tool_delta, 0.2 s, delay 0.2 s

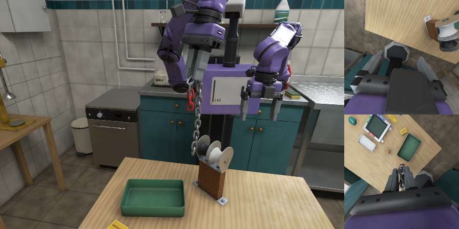R 59 113 532, -20 97 -16, -65 0 76, 19. L 298 276 641, 0 100 0, -100 0 -2, 94. Camera 546, 0 39 92, 100 -1 0

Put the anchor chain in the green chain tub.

R535519581500501500481 L500500500
